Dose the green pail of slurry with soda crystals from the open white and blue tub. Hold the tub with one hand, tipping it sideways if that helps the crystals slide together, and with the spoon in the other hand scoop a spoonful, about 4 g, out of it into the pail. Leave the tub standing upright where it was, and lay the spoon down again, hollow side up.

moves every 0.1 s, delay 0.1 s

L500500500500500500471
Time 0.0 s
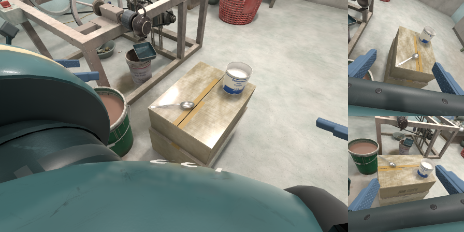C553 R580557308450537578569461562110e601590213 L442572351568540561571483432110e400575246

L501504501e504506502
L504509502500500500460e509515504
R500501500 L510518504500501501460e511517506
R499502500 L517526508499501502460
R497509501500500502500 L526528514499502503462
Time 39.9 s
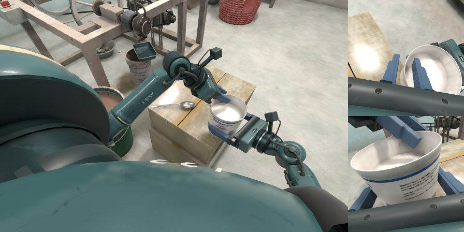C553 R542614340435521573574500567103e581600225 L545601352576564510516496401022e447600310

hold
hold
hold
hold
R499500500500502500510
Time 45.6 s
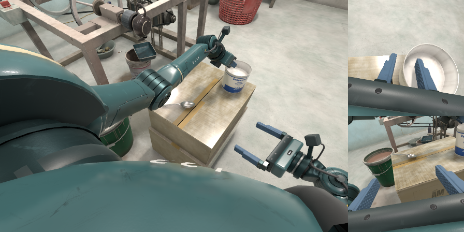C553 R558612321434521573574500567110e590598206 L565615417564564542558496419040e487575332

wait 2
L499498499
L497495498
L495489497
L493483496
L489475493
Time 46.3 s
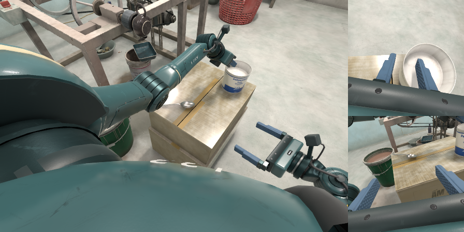C553 R558612321434521573574500567110e590598206 L564612417564564542558496419040e485577332

L486469491
L484463490
L483461489
L484462489e488502502
L486467491e492500502
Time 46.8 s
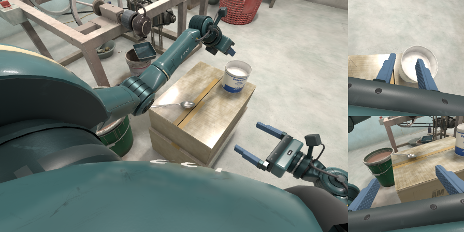C553 R558612321434521573574500567110e590598206 L556594411564564543558496419040e475581332

L490476494
L494485496
L497493498
hold
hold
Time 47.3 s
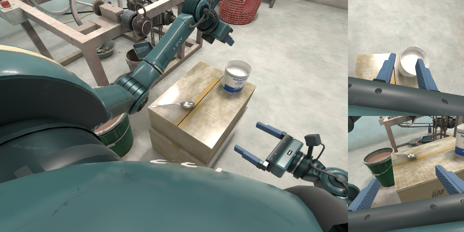C553 R558612321434521573574500567110e590598206 L551583408564564542558496419040e472580333

hold
hold
hold
hold
hold
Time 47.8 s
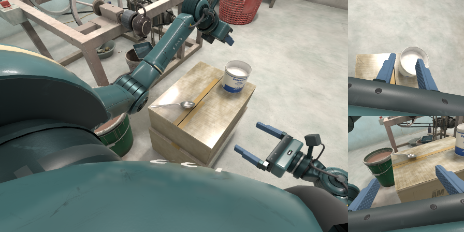C553 R558612321434521573574500567110e590598206 L551583408564564542558496419040e472580333

hold
hold
hold
hold
hold
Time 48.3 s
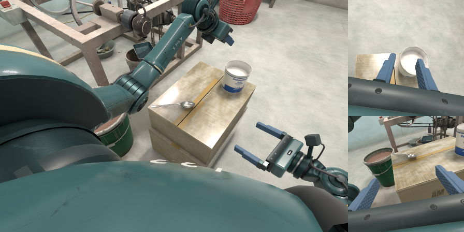C553 R558612321434521573574500567110e590598206 L551583408564564542558496419040e472580333

done
